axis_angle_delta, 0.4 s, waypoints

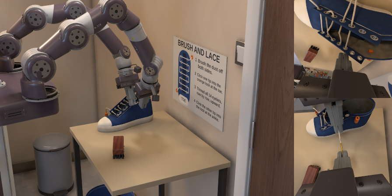R 502 -148 145, 7 47 -88, 100 -2 6, 2. L 503 -59 123, -2 -42 -91, 100 -2 -1, 1. Base. Camera -353 -1557 782, 50 80 -35, 85 -53 -1

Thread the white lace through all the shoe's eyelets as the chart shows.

right position: 0.0 0.0 0.0; gripper: 1.7
left position: 0.0 0.0 0.0; rotation: -0.19 -0.96 0.18 0.1; gripper: 0.0
base: 0.0 0.0 0.0
